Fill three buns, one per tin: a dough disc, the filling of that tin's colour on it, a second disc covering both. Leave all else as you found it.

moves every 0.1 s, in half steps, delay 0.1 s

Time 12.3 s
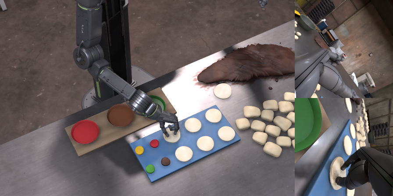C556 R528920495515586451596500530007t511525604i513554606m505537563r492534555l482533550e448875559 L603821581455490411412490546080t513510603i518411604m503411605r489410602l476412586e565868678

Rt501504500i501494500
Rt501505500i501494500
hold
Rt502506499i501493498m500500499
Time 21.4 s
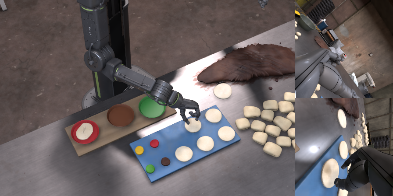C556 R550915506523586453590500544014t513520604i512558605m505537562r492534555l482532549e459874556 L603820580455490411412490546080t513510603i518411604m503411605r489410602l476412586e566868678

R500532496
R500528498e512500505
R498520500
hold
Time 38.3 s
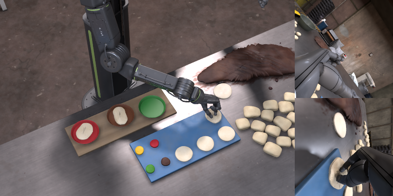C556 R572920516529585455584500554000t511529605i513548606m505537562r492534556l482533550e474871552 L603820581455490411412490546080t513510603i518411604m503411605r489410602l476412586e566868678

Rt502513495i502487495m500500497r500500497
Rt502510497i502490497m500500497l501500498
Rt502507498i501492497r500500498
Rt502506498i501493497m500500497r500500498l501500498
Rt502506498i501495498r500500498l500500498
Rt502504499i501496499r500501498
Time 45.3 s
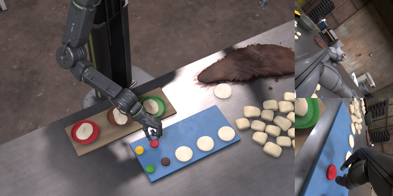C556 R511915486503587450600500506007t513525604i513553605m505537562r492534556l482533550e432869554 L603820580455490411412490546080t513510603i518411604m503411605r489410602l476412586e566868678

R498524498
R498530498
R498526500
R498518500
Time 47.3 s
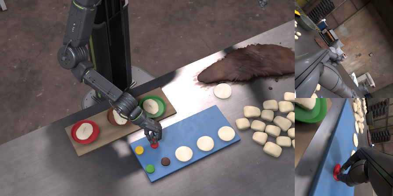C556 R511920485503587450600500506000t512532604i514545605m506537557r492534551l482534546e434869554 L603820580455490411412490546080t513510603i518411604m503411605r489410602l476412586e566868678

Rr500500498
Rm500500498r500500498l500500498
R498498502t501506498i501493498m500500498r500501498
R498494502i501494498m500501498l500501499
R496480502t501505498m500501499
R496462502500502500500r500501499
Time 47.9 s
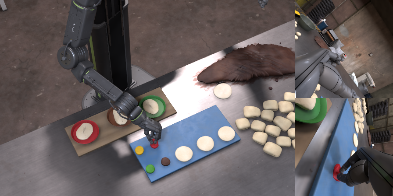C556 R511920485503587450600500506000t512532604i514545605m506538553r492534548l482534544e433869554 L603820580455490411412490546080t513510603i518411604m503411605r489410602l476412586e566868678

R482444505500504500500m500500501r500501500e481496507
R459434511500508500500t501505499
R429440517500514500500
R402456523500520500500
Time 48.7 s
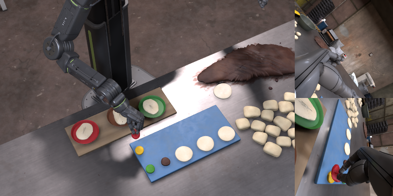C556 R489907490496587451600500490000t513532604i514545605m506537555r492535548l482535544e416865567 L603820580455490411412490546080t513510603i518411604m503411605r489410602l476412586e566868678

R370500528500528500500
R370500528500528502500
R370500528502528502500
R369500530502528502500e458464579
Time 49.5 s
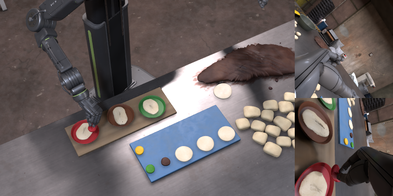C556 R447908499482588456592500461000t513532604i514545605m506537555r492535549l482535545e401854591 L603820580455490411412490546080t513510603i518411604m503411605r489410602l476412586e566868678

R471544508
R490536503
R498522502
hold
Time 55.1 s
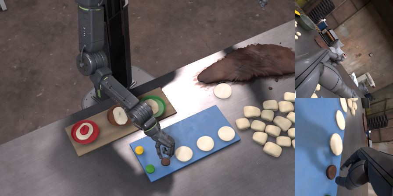C556 R521915466494585447599500488008t512524604i513554605m506537563r492534555l482533550e453869546 L603820580455490411412490546080t513510603i518411604m503411605r489410602l476412586e565868678

R498506500
R498512500
R498522500
R498528500
R498526500
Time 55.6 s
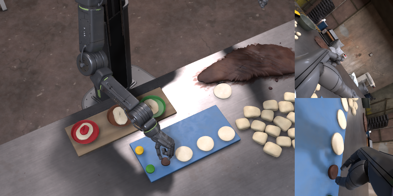C556 R521917466494585447599500488008t512524604i513554605m506537563r492534555l482533550e453869545 L603820580455490411412490546080t513510603i518411604m503411605r489410602l476412586e565868678

R500518500
R500508502
Rt500503500i500497500
R498502502t501507498i501493498m500500498r500500498l500500499
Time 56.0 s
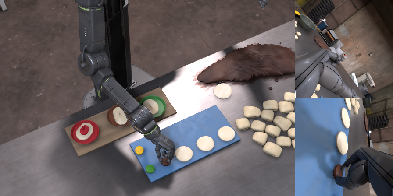C556 R521920466494585447599500488008t512524604i513554605m506537563r492534555l482533550e454869545 L603820580455490411412490546080t513510603i518411604m503411605r489410602l476412586e565868678

Rt501509498i501491498m500500497l501500498
Rr500500498
Rm500500497r500500498l501501498
Rt501504499i501495498m500500497r500500498l501500498
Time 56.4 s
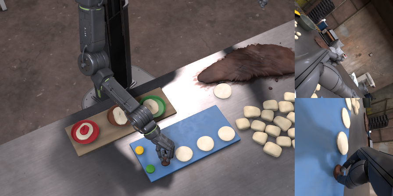C556 R521920466494585447599500488000t512531603i514548604m506537559r492534552l483533547e454869545 L603820580455490411412490546080t513510603i518411604m503411605r489410602l476412586e565868678

Rt501504499r500500498
Ri501496499m500500497r500500498l500500498
Rr500500498l500500498
Rm500500497r500500498
Rt501504499i500496499r500500498l500501498
R498496500m500500498
R498488502m500501498r499501498
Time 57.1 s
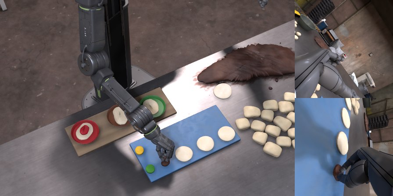C556 R521920466494585447599500488000t513533603i514546604m506537554r492534549l482534544e454869545 L603820580455490411412490546080t513510603i518411604m503411605r489410602l476412586e565868678

R496468504l500501499
R491448509500498500500t501504499
R474434530500496500500i501496499r500501499
R454434555502492500500
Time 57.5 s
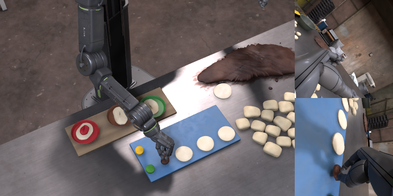C556 R520913467494585447599500489000t513533603i514545604m506538553r491535547l482535543e450869546 L603820580455490411412490546080t513510603i518411604m503411605r489410602l476412586e565868678

R430450581504488500500
R414470600506484500500r500501500e386496554
R406486609506482500500t500505499i500496498e379490565
R403496613506480498500e378480569
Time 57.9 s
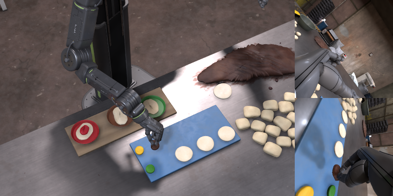C556 R508907481498586449600500496000t513533603i514545604m506538552r492536547l482535543e432869554 L603820580455490411412490546080t513510603i518411604m503411605r489410602l476412586e565868678

R403498615506480500500e378466571
R403500615508480501500e382454571
R403498615508480501500e386444574
R403502615508482501500e392434574
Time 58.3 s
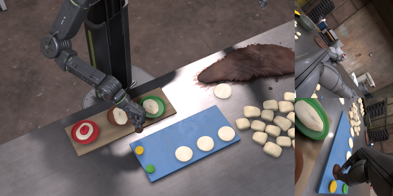C556 R492907500503588452600500507000t513534603i514546604m506538552r492536547l482535543e413863566 L603820580455490411412490546080t513510603i518411604m503411605r489410602l476412586e566868678

R410510608506482500500e407432569
R419524594506484500500
R443538568
R465548539502494500500
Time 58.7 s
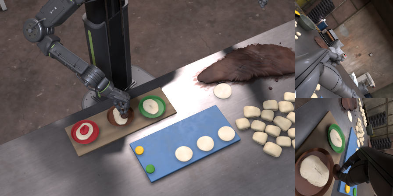C556 R479910516508589455599500516000t513534603i514546604m506538552r492536547l482535543e399852577 L603820580455490411412490546080t513510603i518411604m503411605r489410602l476412586e566868678

R485544519
R493534508
hold
hold
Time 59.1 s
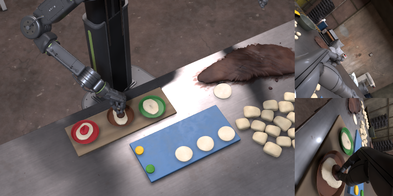C556 R477916518508589456598500517000t513534603i514546604m506538552r492536547l482535543e399852578 L603820580455490411412490546080t513510603i518411604m503411605r489410602l476412586e566868678

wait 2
Rt501503499i501496499m500500501
R498498500t500499500i500499500m499500503r500499503l500500502
R498494502t500495501i499504501m499500505r500497505l501498506
R498490502t500494501i499506501m500499505r500499504
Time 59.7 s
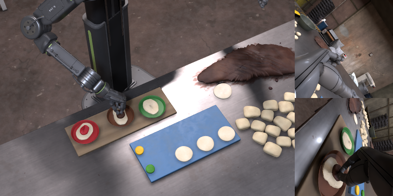C556 R477916518508589456598500517000t512533603i514546604m505538555r492535550l482534545e399852578 L603820580455490411412490546080t513510603i518411604m503411605r489410602l476412586e566868678

R500486502t500494501i499506501r500499502l500499503
R500480500m500500502r500500502l500500501
R500474500i500501500m500500502l500500502
R500466500
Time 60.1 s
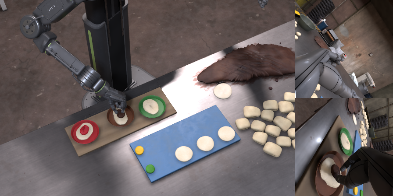C556 R477913518508589456598500517004t512527604i513552605m505537559r492534553l482533549e398851578 L603820580455490411412490546080t513510603i518411604m503411605r489410602l476412586e566868678

R500462502m500500502r500500502
R498464502m500500502
R498474502r500500502
R500486502
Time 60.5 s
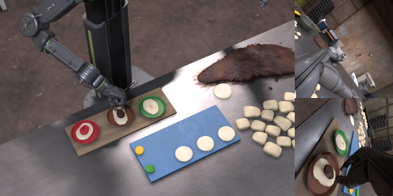C556 R477908518508589456598500517004t512527604i513552605m506537561r492534555l482533550e397849578 L603820580455490411412490546080t513510603i518411604m503411605r489410602l476412586e566868678

Rm500500501
hold
hold
R505498488500502500500t500498500i499502500
R514496471498504500500
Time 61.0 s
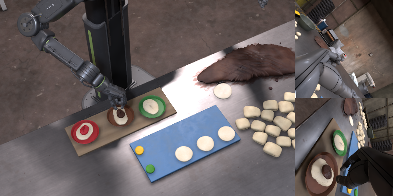C556 R477907518508589456599500517005t512527604i513552605m506537562r492534556l482533550e397849577 L603820580455490411412490546080t513510603i518411604m503411605r489410602l476412586e566868678

R526496448498508500500i500502500e532532468
R538496427496510500500i500501500e545542455
R549498403496514500500e561550438
R557500388496516500500e574550425
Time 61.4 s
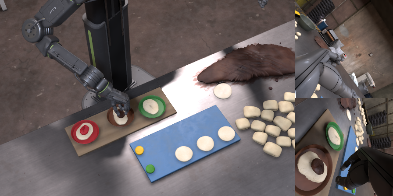C556 R482907507506589454599500512007t512525604i513554605m506537562r492534556l482533550e403855571 L603820580455490411412490546080t513510603i518411604m503411605r489410602l476412586e566868678

R561502376494518500500
R564502372494520500500
R566502371494520500500
R566502371494520500500
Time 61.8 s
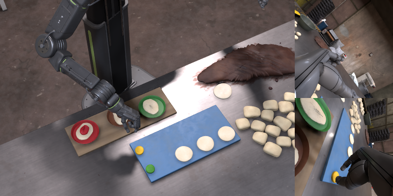C556 R493908486501588452600500501007t512525604i513554605m506537562r492534556l482533550e417862557 L603820580455490411412490546080t513510603i518411604m503411605r489410602l476412586e566868678

R566504373494518500500e608520424
R561506378494518500500e612514430
R554514398494516500500
R542524421494512500500
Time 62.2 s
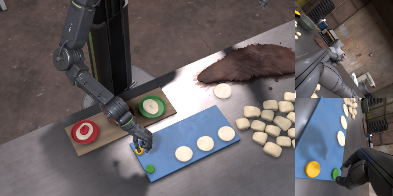C556 R503909465495586450600500491007t512525604i513554605m506537562r492534556l482533550e435865545 L603821580455490411412490546080t513510603i518411604m503411605r489410602l476412586e566868678

R528530452
R514530475496504500500
R505522492
hold
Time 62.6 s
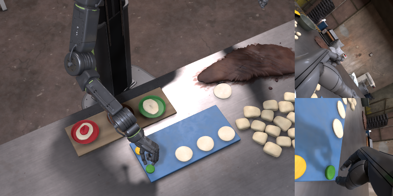C556 R506914459494585448599500488007t512525604i513554605m506537562r492534556l482533550e443865541 L603820580455490411412490546080t513510603i518411604m503411605r489410602l476412586e566868678

hold
hold
hold
R498506502
R498514500
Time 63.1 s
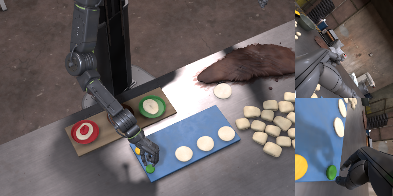C556 R506915459494585448599500488007t512525604i513554605m506537562r492534556l482533550e443865541 L603820580455490411412490546080t513510603i518411604m503411605r489410602l476412586e566868678

R498524500
R498528498
R498524500
R500518500
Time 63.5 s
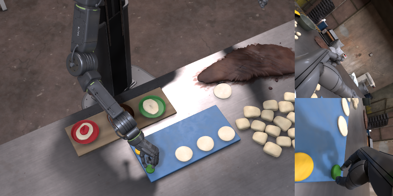C556 R506919458494585448599500488007t512525604i513554605m506537562r492534556l482533550e444865541 L603820580455490411412490546080t513510603i518411604m503411605r489410602l476412586e566868678

hold
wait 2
Rt500502500i500498500
Rt500504500i500496500
hold
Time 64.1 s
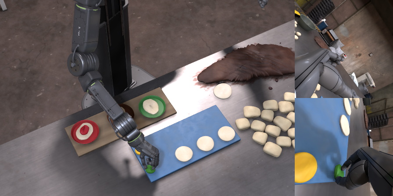C556 R506920458494585448599500488007t512525604i513553605m506537562r492534556l482533550e445865541 L603820580455490411412490546080t513510603i518411604m503411605r489410602l476412586e566868678

Rt501504500i501495500
Rt501504500i501495500
Rt501501500i500498500
Rt501507498i501493497m500500499r500500499l500500499
Rt502510497i502489496m500500497r500500497l500500498
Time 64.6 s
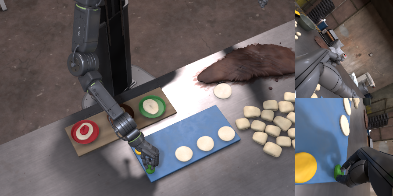C556 R506920458494585448599500488002t512528605i513550606m506537562r492534556l482533550e445865541 L603820580455490411412490546080t513510603i518411604m503411605r489410602l476412586e566868678

Rl501500498
Ri501492498m500500497l501500498
Rt501506498i501494498m500500497r500500498l501500498
Rr500500498l500500498
Rm500500497r500500498l500500498
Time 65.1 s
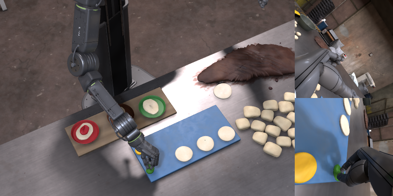C556 R506920458494585448599500488000t512533603i514545604m506537557r492534551l483533546e445865541 L603820580455490411412490546080t513510603i518411604m503411605r489410602l476412586e566868678

Rr500500498l500500498
Rm500500498r500500498
R498498502i501495498m500500498r500500498l500501498
R498494502t501505499m500500498r500501498
R498480502t501504499i501496499
R498462504l500501500
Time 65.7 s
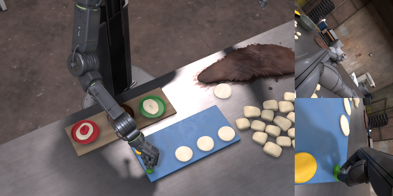C556 R506920458494585448599500488000t512533604i514545604m506537554r492534548l482534544e444865541 L603820580455490411412490546080t513510603i518411604m503411605r489410602l476412586e566868678

R499444518502494500500r499501500
R499434542502488500500m500500501
R498440574502478500500
R500456602502472500500
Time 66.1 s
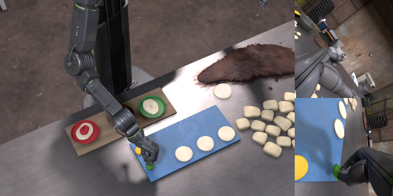C556 R506911462496585448600500492000t513533604i514545605m506537554r491535548l482535544e438864542 L603820580455490411412490546080t513510603i518411604m503411605r489410602l476412586e566868678

R501474620504466500500e433498539
R502488631504462500500e437498541
R502496633506460500500r500500501e439494540
R502500633506460500500
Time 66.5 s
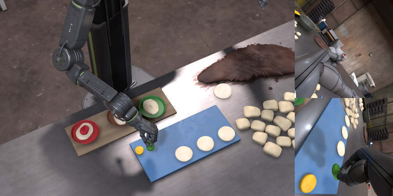C556 R507907481505586449599500510000t513533604i514545605m506537555r491535548l482535544e427864549 L603820580455490411412490546080t513510603i518411604m503411605r489410602l476412586e566868678

R502500633506460500500
R502500635506460500500
R502500635506460500500
R502500633504460500500
